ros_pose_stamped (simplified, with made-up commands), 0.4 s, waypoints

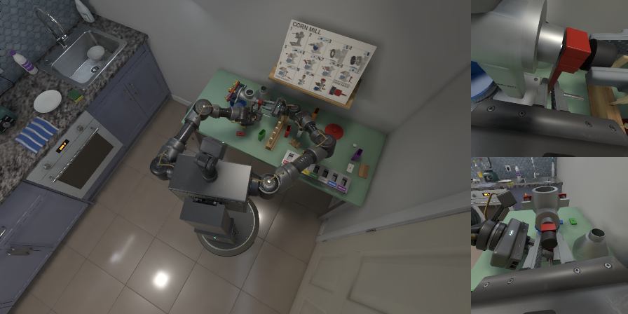R 662 -175 169, 34 89 -31, 94 -29 18, 28. L 670 -139 89, 79 -25 -56, -30 -95 0, 9. Base. Camera -253 -220 1489, 37 11 -92, 19 -98 -5
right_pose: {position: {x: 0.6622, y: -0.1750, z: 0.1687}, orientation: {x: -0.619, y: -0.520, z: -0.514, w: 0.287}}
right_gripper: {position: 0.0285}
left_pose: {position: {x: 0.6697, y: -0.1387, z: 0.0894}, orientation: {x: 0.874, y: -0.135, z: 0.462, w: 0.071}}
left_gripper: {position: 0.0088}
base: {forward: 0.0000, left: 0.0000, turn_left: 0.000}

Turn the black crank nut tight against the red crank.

right_pose: {position: {x: 0.6632, y: -0.1733, z: 0.1694}, orientation: {x: -0.675, y: -0.447, z: -0.439, w: 0.391}}
right_gripper: {position: 0.0000}
left_pose: {position: {x: 0.6693, y: -0.1380, z: 0.0905}, orientation: {x: 0.873, y: -0.133, z: 0.464, w: 0.074}}
left_gripper: {position: 0.0059}
